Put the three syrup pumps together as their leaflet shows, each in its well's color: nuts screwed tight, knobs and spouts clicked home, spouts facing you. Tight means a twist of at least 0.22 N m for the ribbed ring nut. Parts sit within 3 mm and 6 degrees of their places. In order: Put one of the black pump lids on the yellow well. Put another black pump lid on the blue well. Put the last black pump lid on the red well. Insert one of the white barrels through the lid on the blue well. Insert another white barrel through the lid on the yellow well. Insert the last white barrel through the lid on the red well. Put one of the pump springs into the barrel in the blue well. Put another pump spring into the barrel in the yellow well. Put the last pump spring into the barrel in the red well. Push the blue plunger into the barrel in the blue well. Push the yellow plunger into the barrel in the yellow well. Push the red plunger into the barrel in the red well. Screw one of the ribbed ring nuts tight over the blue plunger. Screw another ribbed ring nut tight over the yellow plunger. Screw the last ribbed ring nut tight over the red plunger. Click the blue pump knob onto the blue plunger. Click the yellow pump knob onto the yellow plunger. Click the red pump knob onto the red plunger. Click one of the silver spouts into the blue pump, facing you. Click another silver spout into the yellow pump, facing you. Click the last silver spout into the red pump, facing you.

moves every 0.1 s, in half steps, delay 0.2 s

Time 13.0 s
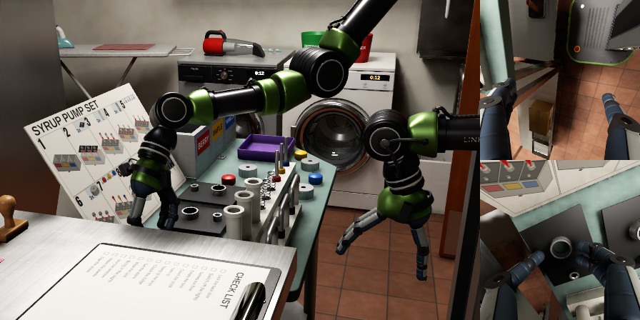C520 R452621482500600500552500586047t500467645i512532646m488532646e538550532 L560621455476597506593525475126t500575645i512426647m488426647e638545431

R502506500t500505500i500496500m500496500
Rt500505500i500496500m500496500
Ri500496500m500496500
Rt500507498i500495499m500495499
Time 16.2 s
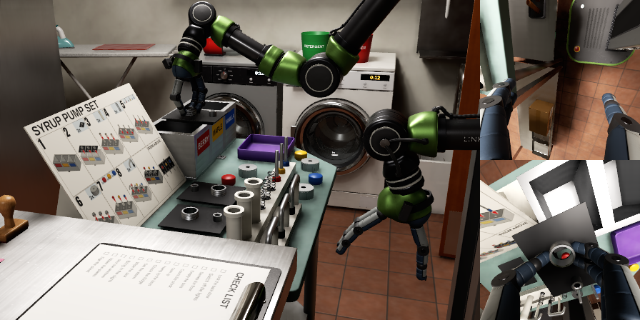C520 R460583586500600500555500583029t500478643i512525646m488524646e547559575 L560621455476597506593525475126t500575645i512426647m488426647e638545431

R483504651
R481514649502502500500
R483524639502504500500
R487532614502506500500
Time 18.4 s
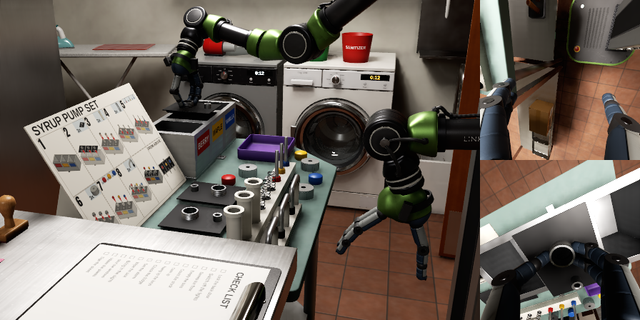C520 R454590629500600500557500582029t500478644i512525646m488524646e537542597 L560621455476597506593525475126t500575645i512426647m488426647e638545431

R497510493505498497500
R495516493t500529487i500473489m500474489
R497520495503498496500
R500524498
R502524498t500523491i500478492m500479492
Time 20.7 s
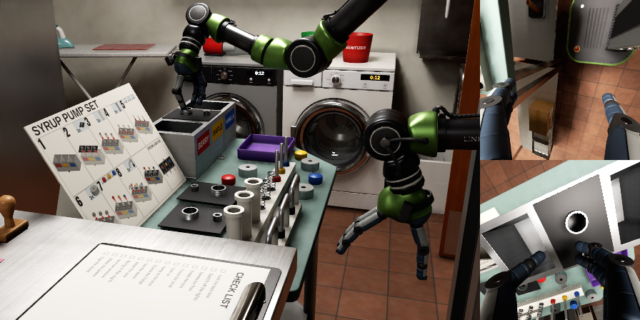C520 R459586614501600502553498585045t500468645i512531646m488530646e541550590 L560621455476597506593525475126t500575645i512426647m488426647e638545431

R558522362498480500500
R555532364498478500500
R551540365498476500500
R546550368498476500500
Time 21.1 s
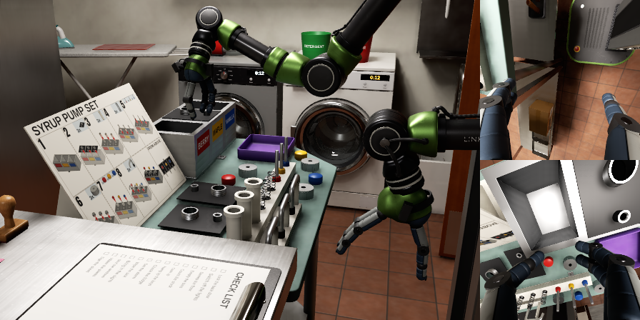C520 R468588593501600502545498589047t500467645i512531646m488531646e550560579 L560621455476597506593525475126t500575645i512426647m488426647e638545431

R542556369498476502500
R537564373498476502500
R535570374498478502500
R532578380498480500500
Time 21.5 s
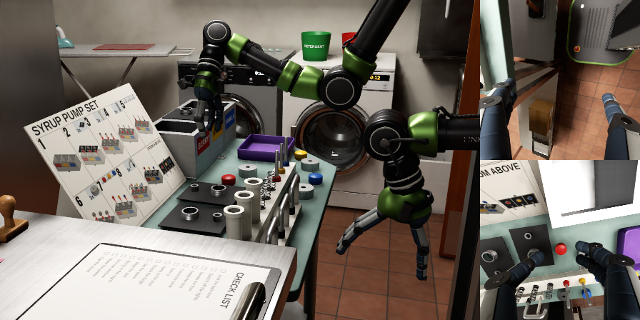C520 R475596572500600501533499594047t500467645i512531646m488531646e559567569 L560621455476597506593525475126t500575645i512426647m488426647e638545431

R531584388498482500500
R524580413498486500500
R517570440498490500500
R510546467
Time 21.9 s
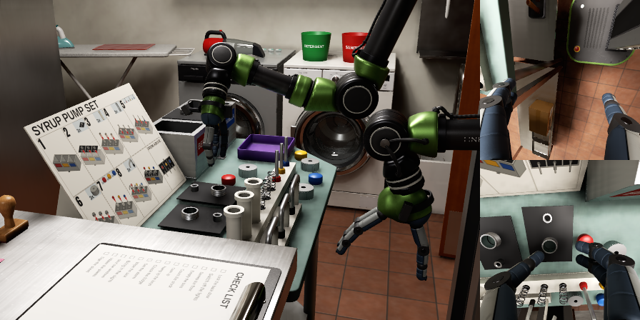C520 R480608554500600501523499597047t500467645i512531646m488531646e567570563 L560621455475597506593525475126t500575645i512426647m488426647e638545431

hold
hold
hold
hold
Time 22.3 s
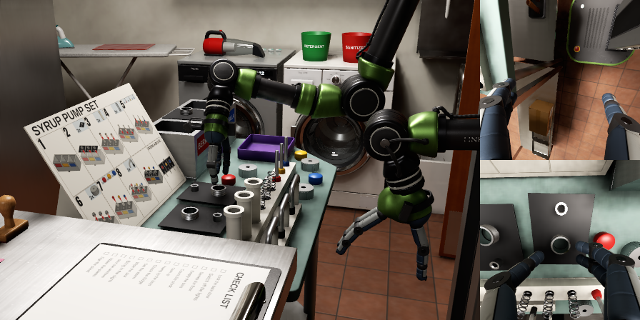C520 R481616548500600500520500598047t500467645i512531646m488531646e570571561 L560621455475597506593525475126t500575645i512426647m488426647e638545431

hold
hold
hold
R500500502
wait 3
R502520500
R504542501500500502500
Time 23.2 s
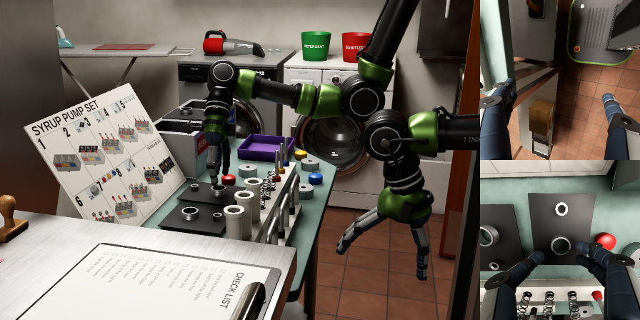C520 R481616548500600500520500598047t500467645i512531646m488531646e570571561 L560621455476597506593525475126t500575645i512426647m488426647e638545431

R504554501
R504552501t500504500i500496500m500496500
R502536500t500505500
R502522500i500496500m500496500
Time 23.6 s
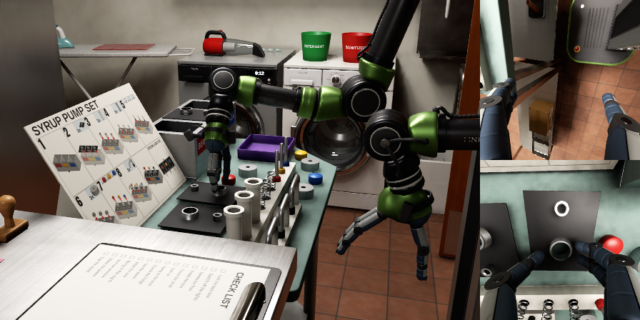C520 R481622548500600500520500598047t500467645i512531646m488531646e570571561 L560621455475597506593525475126t500575645i512426647m488426647e638545431

Rt500505500i500496500m500496500
Rt500505500i500496500m500496500
Ri500496500m500496500
Rt500508498i500495499m500494499
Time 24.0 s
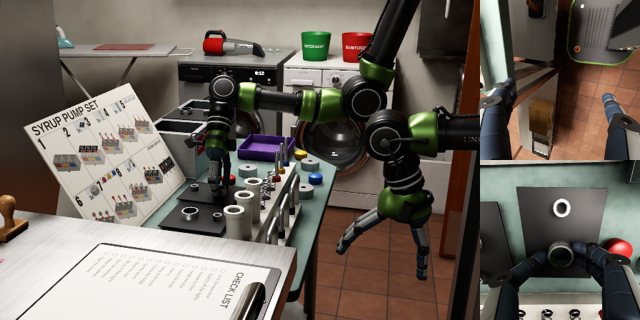C520 R481625548500600500520500598036t500473645i512526646m488526646e571572561 L560621455475597506593525475126t500575645i512426647m488426647e638545431

Rt500525489i500481494m500481494
Rt500539478i500470487m500469487
R502496500t500535481i500472488m500471488
R502480500502498502500t500533483
R502460500501494506500t500531485i500472489
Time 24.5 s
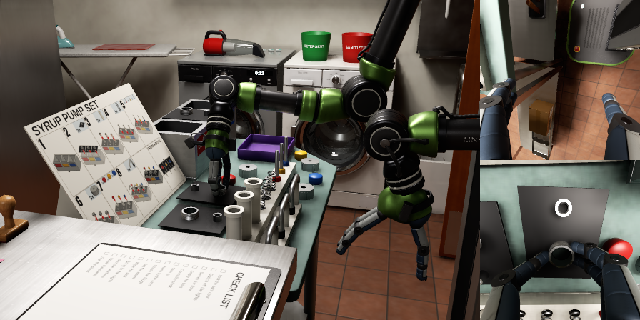C520 R481625548500600500520500598029t500477644i512524646m488524646e571572561 L560621455475597506593525475126t500575645i512426647m488426647e638545431

R502442498505488515500m500471489
R504432499509480526500
R507428497514474533500
R506426499518470538500
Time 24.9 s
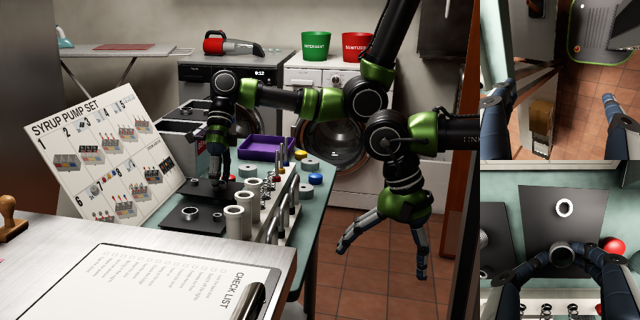C520 R481621548497600501517500598029t500478644i512524646m488524646e572572561 L560621455476597506593525475126t500575645i512426647m488426647e638545431

R506428501519468538500
R505430505522468536500t500530486i500473489m500472489
R504432513524468535500
R503434519525468533500
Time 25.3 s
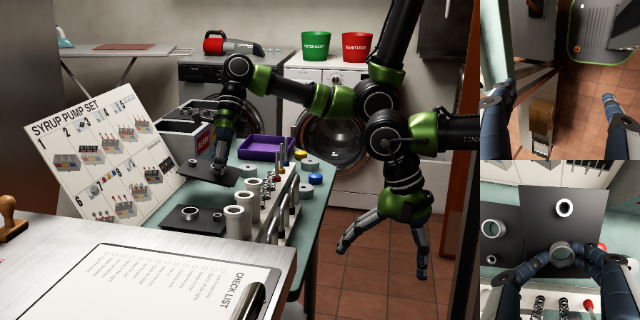C520 R481610548478597507503494600029t500478644i512524646m488524646e578573560 L560621455475597506593525475126t500575645i512426647m488426647e638545431

R499436530527466531500
R497440540529466530500
R495446550531466528500
R494450556534468526500
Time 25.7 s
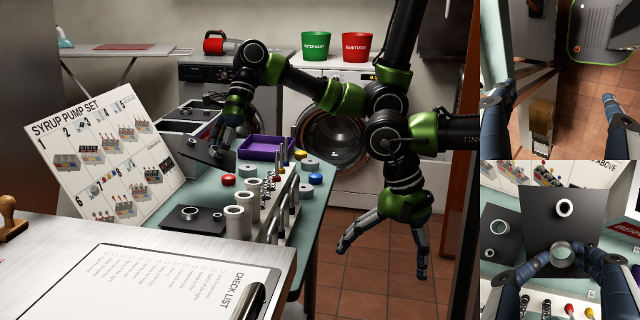C520 R481600551458590513488480597029t500478644i512524646m488524646e583574559 L560621455475597506593525475126t500575645i512426647m488426647e638545431

R495454562535468523500
R494456564537468521500
R494458564538466517500
R492458564538466517500
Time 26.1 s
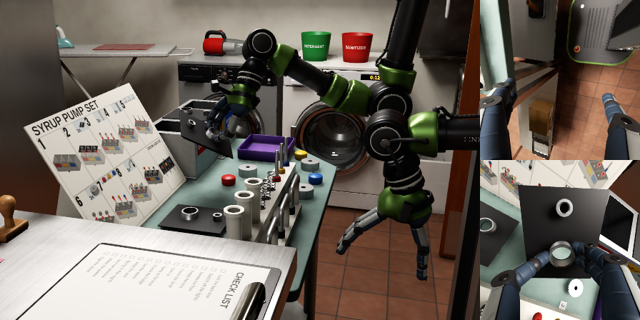C520 R480591559443580519475461589029t500478644i512524646m488524646e586575560 L560621455475597506593525475126t500575645i512426647m488426647e638545431

R492458564538466515500
R492458564538468513500
R492458564539468511500
R492458564539468509500
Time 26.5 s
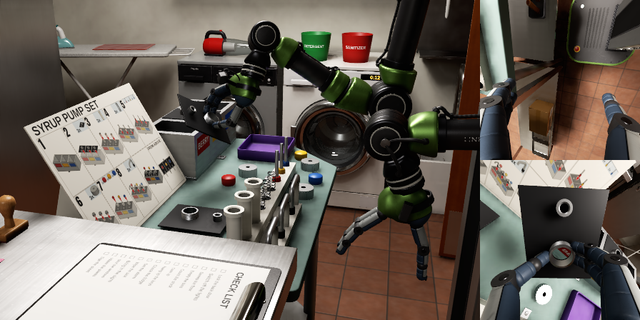C520 R478585569432570522465442574029t500478644i512524646m488524646e586575561 L560621455475597506593525475126t500575645i512426647m488426647e638545431

R493460562539468507500
R492462564538468505500
R491464563538468503500
R490464565538468503500
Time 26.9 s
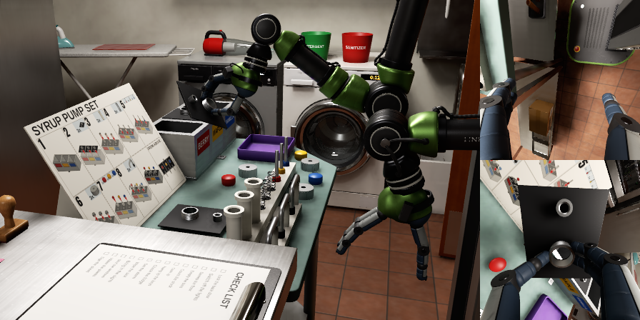C520 R476578579424561523457427553029t500478644i512524646m488524646e585575562 L560621455475597506593525475126t500575645i512426647m488426647e638545431

R492468566538468501500
R492470566537468499500
R492472568537468497500
R490476567538470495500t500529487
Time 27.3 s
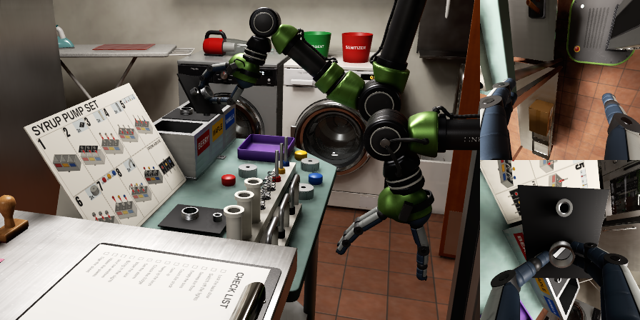C520 R475573589419555521451418529029t500478644i512524646m488524646e581574564 L560621455475597506593525475126t500575645i512426647m488426647e638545431

R489480569538470493500
R489482569536470490500
R491484570537468488500
R491486570537468486500
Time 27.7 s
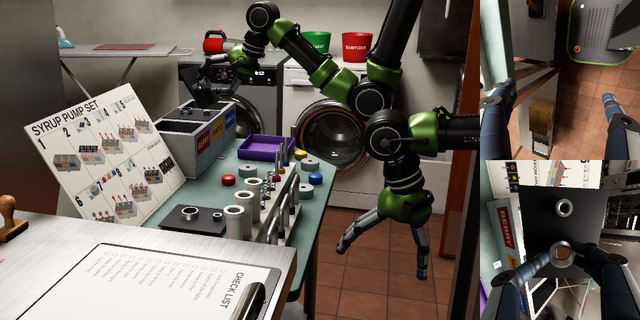C520 R473569599417553518447415503029t500478644i512524646m488524646e577573566 L560621455475597506593525475126t500575645i512426647m488426647e638545431

R491490572535468484500
R489492571535468484500
R489496571534468482500
R489498569534468480500
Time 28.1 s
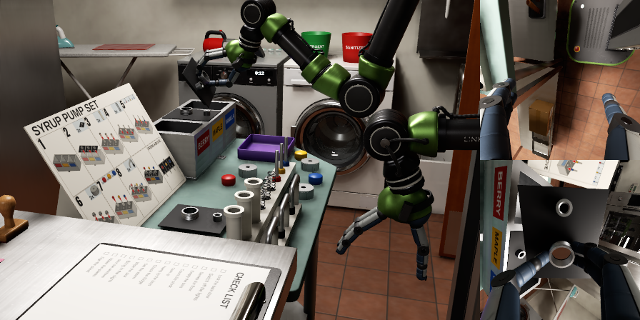C520 R471567610418555514443421477029t500478644i512524646m488524646e572571570 L560621455475597506593525475126t500575645i512426647m488426647e638545431

R489500569533468477500
R489504569533468475500
R489506569531470475500t500528488
R489508571531470473500
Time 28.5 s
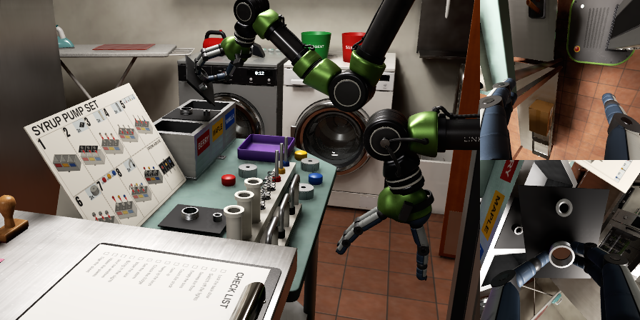C520 R469567621422562510441433454029t500478644i512524646m488524646e566569575 L560621455475597506593525475126t500575645i512426647m488426647e638545431

R489510569530468471500
R489510571528468469500
R487510571528468469500t500528488i500475489m500474489
R487510571526468466500
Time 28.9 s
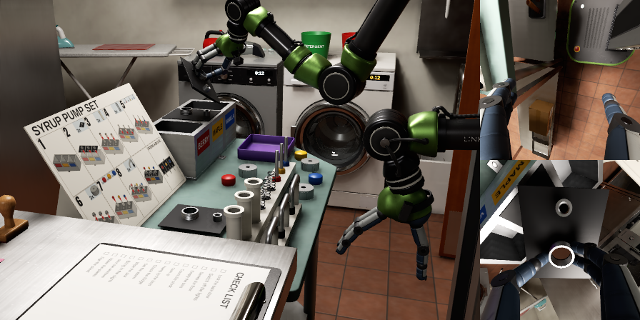C520 R467569632430571508443451434029t500477644i512523646m488524646e560565580 L560621455475597506593525475126t500575645i512426647m488426647e638545431

R487512571525468464500
R489512571523468464500
R487514569519468461500
R488518565517470460500
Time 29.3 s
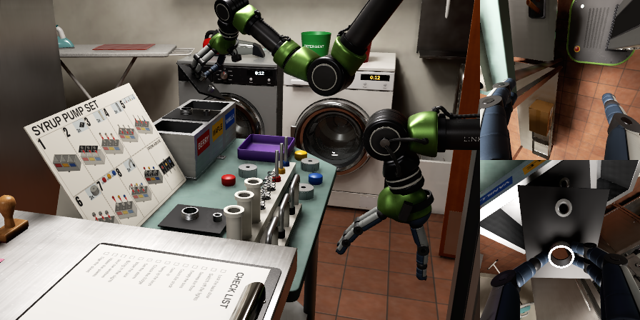C520 R465571644442581508449471419029t500477644i512523646m488524646e554560586 L560621455475597506593525475126t500575645i512426647m488426647e638545431

R490526557514470458500
R491534547510470457500
R492544535506470456500
R494550523502472456500
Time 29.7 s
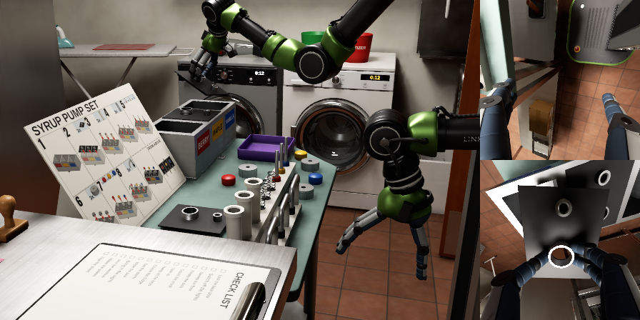C520 R463575654460591507460490409029t500477644i512523646m488524646e547554591 L560621455475597506593525475126t500575645i512426647m488426647e638545431

R496552513498472457500
R497550506495474458500
R498542502494480464500
R498532498495484471500
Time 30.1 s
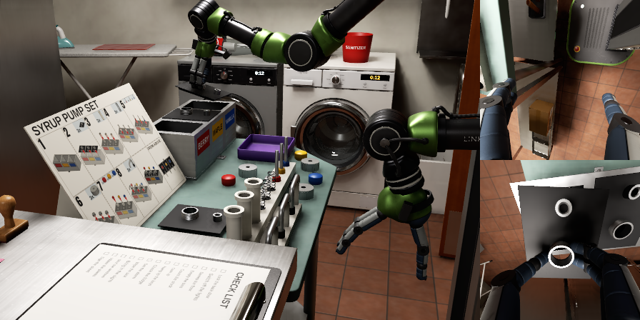C520 R462583659482598504473499404029t500477644i512523646m488524646e540546595 L560621455475597506593525475126t500575645i512426647m488426647e638545431

R500520498
hold
hold
hold
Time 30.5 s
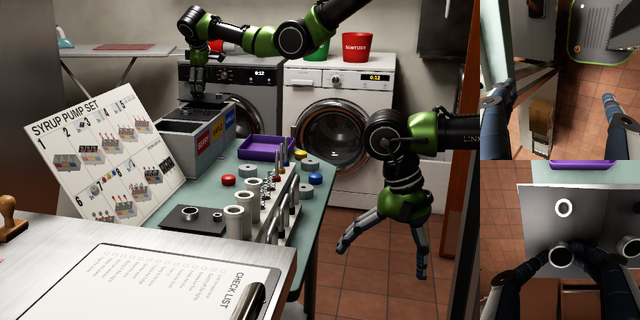C520 R462589659499600500483500401029t500477644i512523646m488524646e534539597 L560621455476597506593525475126t500575645i512426647m488426647e638545431

hold
hold
hold
R503496496
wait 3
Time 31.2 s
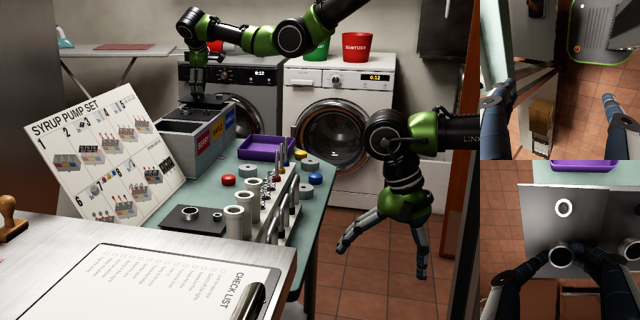C520 R462590659500600500484500401029t500477644i512523646m488524646e533539597 L560621455476597506593525475126t500575645i512426647m488426647e638545431

R504504499496498497500
R506510499496496497500
R506518499496496497500
R504522499
R502524498
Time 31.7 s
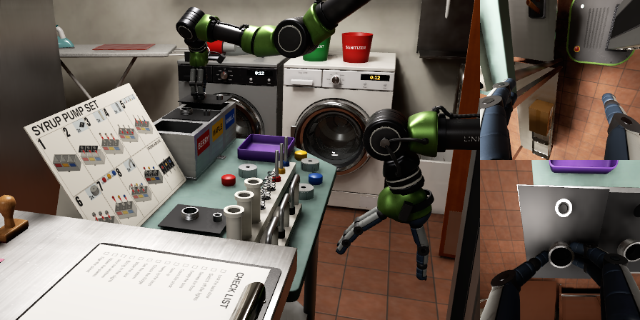C520 R462590659501600499484499401029t500477644i512523646m488524646e533538598 L560621455476597506593525475126t500575645i512426647m488426647e638545431

R502524498t500521492i500481493m500480493
Rt500507498i500493498m500493498
Rt500499500i500501500m500501500
R502502498t500498500i500502500m500502500
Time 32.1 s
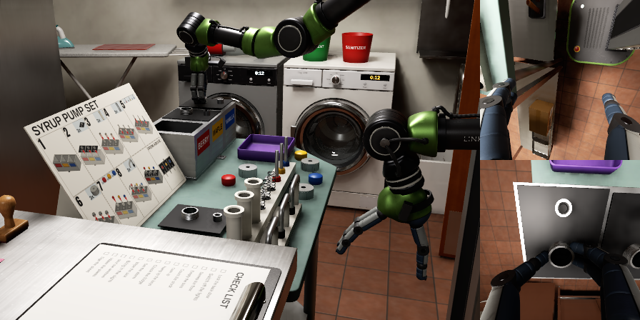C520 R463594659501600499486499401029t500477644i512523645m488524646e534538598 L560621455475597506593525475126t500575645i512426647m488426647e638545431

Rt500497500i500503500m500503500
Rt500497500i500504500m500504500
Rt500497500
Rt500497500m500504500
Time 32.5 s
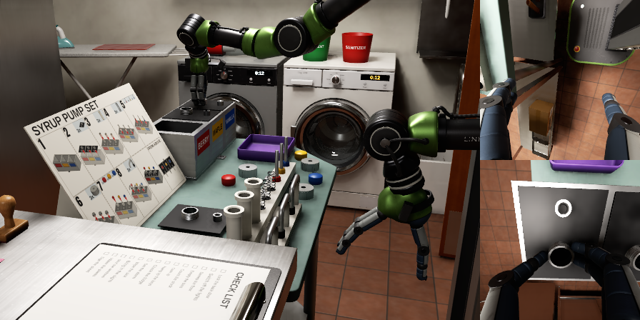C520 R463595659501600499486499401035t500474644i512526646m488526646e533538598 L560621455475597506593525475126t500575645i512426647m488426647e638545431

Rt500497500
R502498498
R503482496500498500500t500498501
R502462488
R502444466500496500500
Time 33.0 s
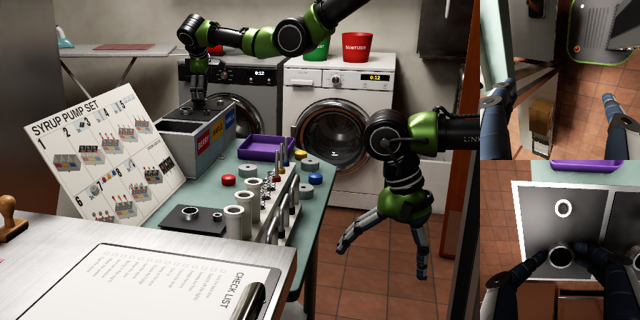C520 R463595659501600499486499401041t500471644i512529646m488530646e533538598 L560621455475597506593525475126t500575645i512426647m488426647e638545431

R504438436500492500500i500501501m500500501
R504444401500488500500t500499501i500502501
R504458375500486500500t500498501i500503501m500501501
R505472361500484500500t500498500i500502500
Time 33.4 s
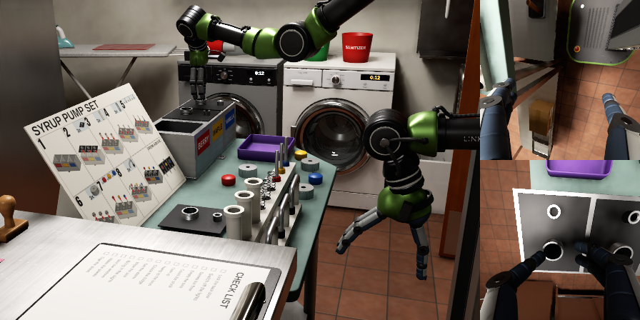C520 R463588654501600499488499401043t500470645i512529646m488531646e535541596 L560621455476597506593525475126t500575645i512426647m488426647e638545431

R504486352500482500500m500501500
R503494350500480500500t500499500
R503500350500480500500
R503504350498478500500
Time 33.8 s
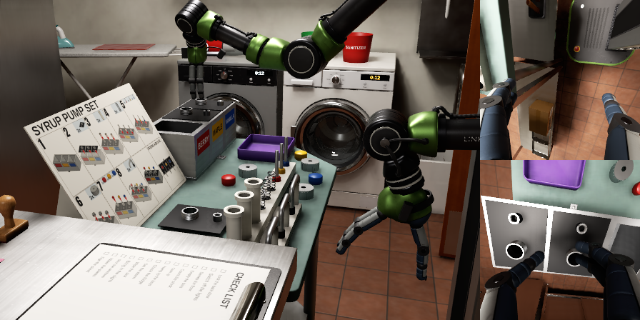C520 R463583633501600499497499400047t500467645i512532647m488531647e538550585 L560621455476597506593525475126t500575645i512426647m488426647e638545431

R503508350498478500500
R503510352500478500500
R503514352500478500500
R503516352500478500500
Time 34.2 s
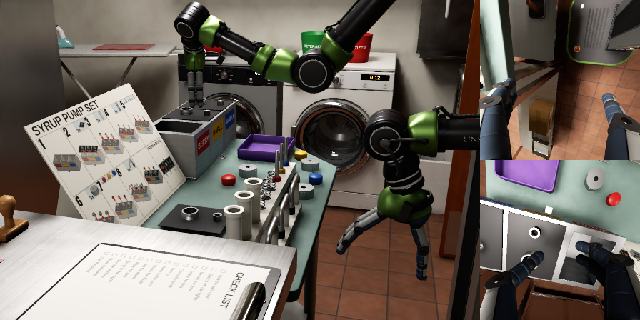C520 R463584609501600499509499400047t500467646i512532647m488532647e543556574 L560621455476597506593525475126t500575645i512426647m488426647e638545431

R503520352500478500500
R503522352500480500500
R504528352498480500500
R504530354498480500500
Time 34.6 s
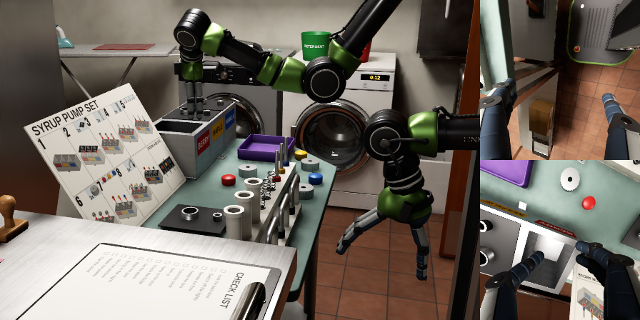C520 R463587587501600500520500402047t500467646i512532647m488532647e547560564 L560621455476597506593525475126t500575645i512426647m488426647e638545431

R506534355498480500500
R506538357500480502500
R508540357500482502500
R507544359500484502500
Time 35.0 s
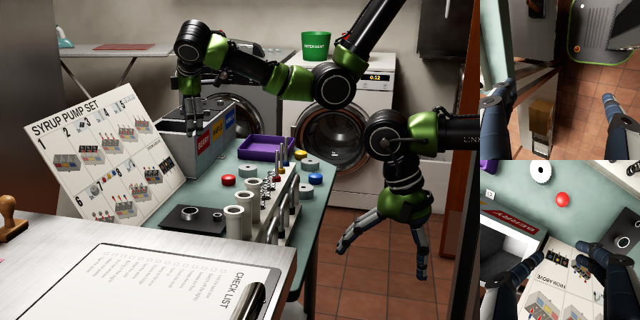C520 R464592564501600500531500405047t500467646i512532647m488532647e550562556 L560621455476597506594525475126t500575645i512426647m488426647e638545431

R509548361498484500500
R509554363498486500500
R508558365498486500500
R510566370500486502500
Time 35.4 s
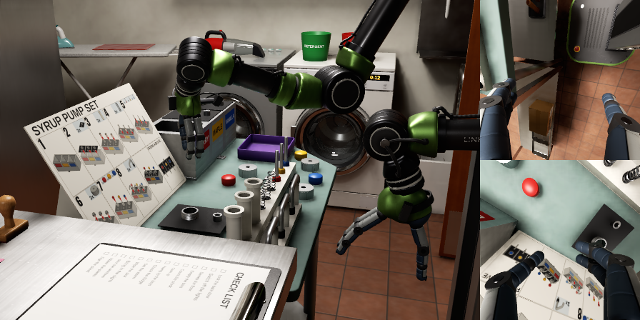C520 R465599542500600500539500408047t500467646i512532647m488532647e552563548 L560621455476597506593525475126t500575645i512426647m488426647e638545431

R510570380500488502500
R509568404500490502500
R508558434
R504540464498496500500
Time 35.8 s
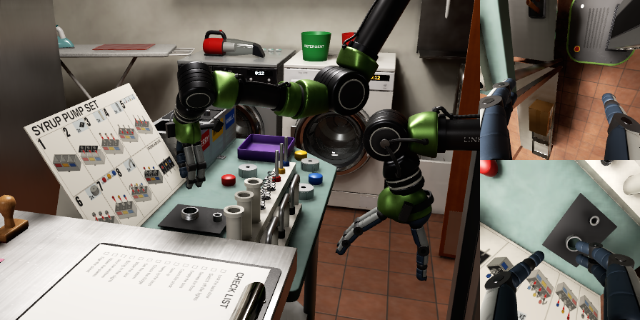C520 R466609522500600501546501411047t500467646i512532647m488532647e553562541 L560621455476597506593525475126t500575645i512426647m488426647e638545431

hold
hold
hold
hold
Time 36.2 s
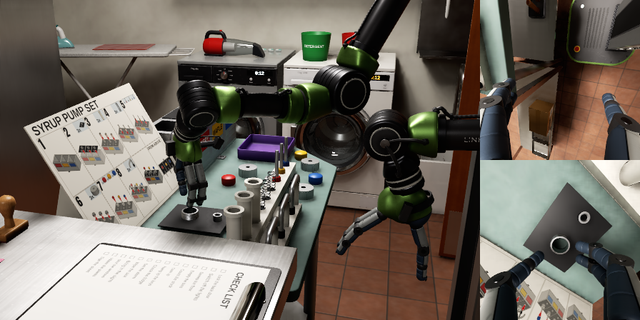C520 R466616515500600500548500412047t500467646i512532647m488532647e552561537 L560621455476597506593525475126t500575645i512426647m488426647e638545431

hold
hold
hold
R501498504
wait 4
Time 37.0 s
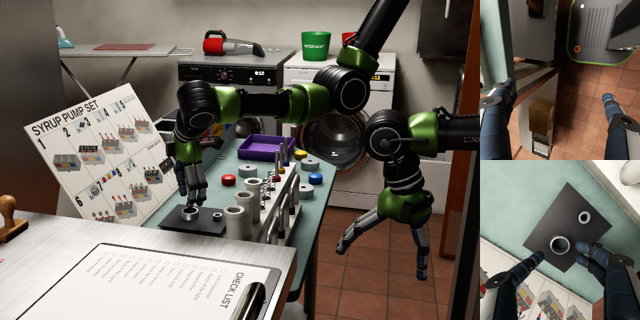C520 R466616516500600500548500412047t500467646i512532647m488532647e552561537 L560621455476597506593525475126t500575645i512426647m488426647e638545431

R504522503500500502500
R504542503
R504556503
R502552502t500504500i500496500m500496500
R502536502t500505500i500495500m500495500
